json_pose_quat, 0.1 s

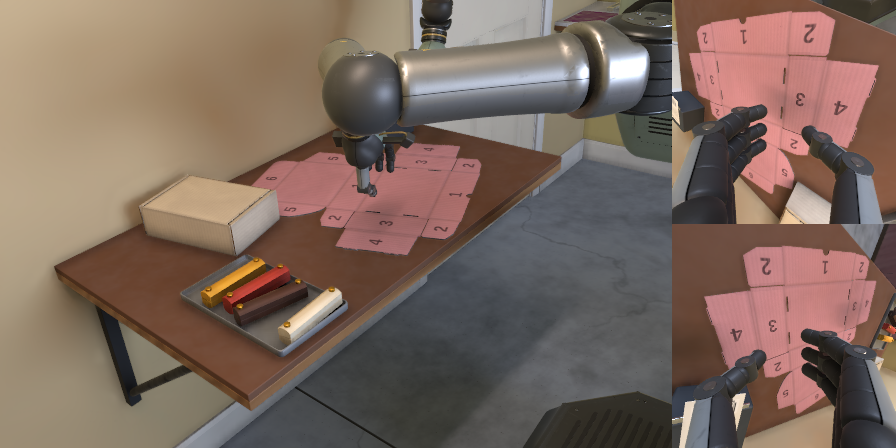R 660 -219 133, -15 47 -87, -27 83 49, 40, tips 0 -30 145, 23 28 146, 0 28 146, -23 28 146. L 556 147 123, 14 -47 -87, -27 83 -49, 40, tips 0 30 145, 23 -28 147, 0 -28 147, -23 -28 147. Base. Camera -146 1100 695, 57 -66 -49, -79 -61 -8
{"right": {"position": [0.660, -0.219, 0.133], "rotation": [0.037, 0.151, -0.955, -0.253], "gripper": 0.040, "thumb": [0.000, -0.030, 0.145], "index": [0.023, 0.028, 0.146], "middle": [0.000, 0.028, 0.146], "ring": [-0.023, 0.028, 0.146]}, "left": {"position": [0.556, 0.147, 0.123], "rotation": [0.035, -0.149, 0.956, -0.252], "gripper": 0.040, "thumb": [0.000, 0.030, 0.145], "index": [0.023, -0.028, 0.147], "middle": [0.000, -0.028, 0.147], "ring": [-0.023, -0.028, 0.147]}, "base": [0.000, 0.000, 0.000]}

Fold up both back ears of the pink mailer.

{"right": {"position": [0.662, -0.210, 0.128], "rotation": [0.038, 0.151, -0.953, -0.260], "thumb": [0.000, -0.029, 0.144]}, "left": {"position": [0.563, 0.141, 0.118], "rotation": [0.035, -0.149, 0.954, -0.259], "index": [0.023, -0.027, 0.147], "middle": [0.000, -0.027, 0.147], "ring": [-0.023, -0.027, 0.147]}}
